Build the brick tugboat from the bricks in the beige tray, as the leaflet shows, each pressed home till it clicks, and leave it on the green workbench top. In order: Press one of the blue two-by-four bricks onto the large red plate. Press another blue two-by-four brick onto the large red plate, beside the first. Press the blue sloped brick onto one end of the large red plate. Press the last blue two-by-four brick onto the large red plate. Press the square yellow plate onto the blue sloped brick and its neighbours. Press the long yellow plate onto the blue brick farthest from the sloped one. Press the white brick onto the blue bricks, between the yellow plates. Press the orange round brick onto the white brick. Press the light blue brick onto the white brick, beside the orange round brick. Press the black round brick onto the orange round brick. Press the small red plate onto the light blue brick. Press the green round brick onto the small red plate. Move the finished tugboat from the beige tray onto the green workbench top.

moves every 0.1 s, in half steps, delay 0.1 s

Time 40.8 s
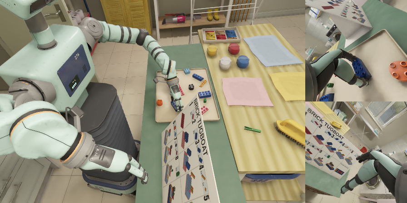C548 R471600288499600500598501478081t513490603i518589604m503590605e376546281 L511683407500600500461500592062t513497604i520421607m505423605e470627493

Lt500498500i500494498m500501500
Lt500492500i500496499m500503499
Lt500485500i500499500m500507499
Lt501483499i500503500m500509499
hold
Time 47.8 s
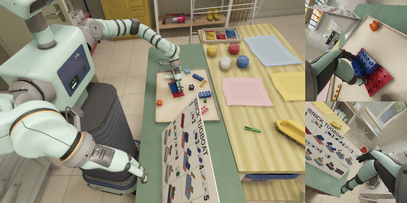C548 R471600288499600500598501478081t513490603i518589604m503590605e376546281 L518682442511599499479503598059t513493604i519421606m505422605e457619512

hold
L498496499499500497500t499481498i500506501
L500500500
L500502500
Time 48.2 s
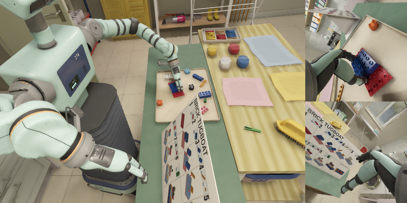C548 R471600288499600500598501478081t513490603i518589604m503590605e376546281 L517681442517599500480504598059t513493604i520421607m505422605e456618512

L498502499
L498500499
hold
hold
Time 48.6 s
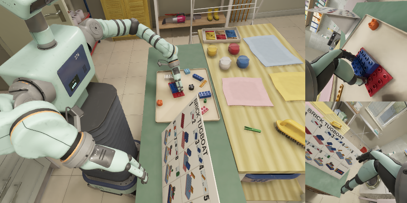C548 R471600288499600500598501478081t513490603i518589604m503590605e376546281 L518682442516599500480504598059t512493604i520421607m505422605e456619512

L499500502t501471495i499511501m500518497
L499502502t502464492i499515501m500522496
L499506502t502462490i499516500m500524495
L500510500i499517500
L499516502
L499520502
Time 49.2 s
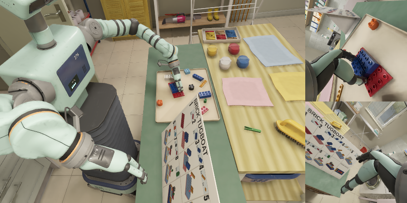C548 R471600288500600500598500478081t513490603i518589604m503590605e376546281 L518682441517599500479504598057t512493604i519422607m506423605e456619512

L501524503t504461490i500515500m499523496
L501528503
hold
hold
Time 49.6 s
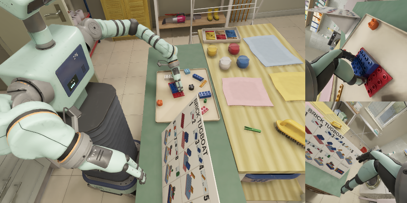C548 R470600288500600500598500478081t513490603i518589604m503590605e376546281 L517682441517599500479504598057t512493604i519422606m505423605e456620511

hold
L503534502
L503538502
hold
hold
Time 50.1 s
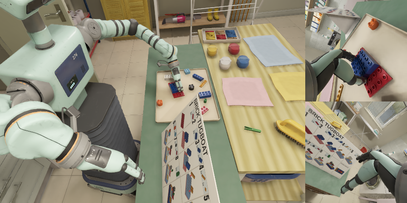C548 R470600288500600500598500478081t513490603i518589604m503590605e376546281 L517682441518598500479504598057t511493604i519422606m505423605e457620511

hold
L501518503t504466493i500512501m500520497
L499500502t503469494i500510501m500519497
L500496500t503472495i501509501m500518498
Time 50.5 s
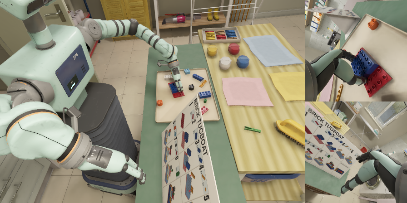C548 R471600288500600500598501478081t513490603i518589604m503590605e376547281 L517682442517599500479503598058t512493604i519422606m505423605e456619512

L498496499t502474496i500508501m500517498
Lt501479497i500505500m500514498
hold
hold
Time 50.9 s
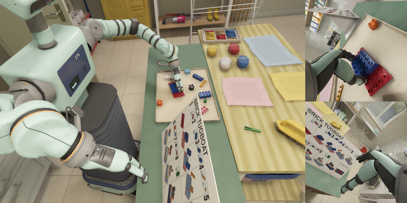C548 R471600288500600500598500478081t513490603i518589604m503590605e376547281 L517682441517599500480504598058t513493604i519422606m505422605e456619512

Li500506501
L498498499499500497500
L499496497501502491500
L502494497499504486500
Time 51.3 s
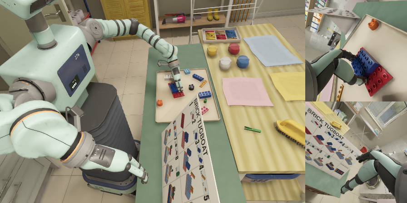C548 R472600288499600500598501478081t513490603i518589604m503590605e376546281 L518681441519598500480504598058t513493604i520421606m506422605e456619512

L501496498499502490500
L498500499500500496500t499479498
hold
L500502500
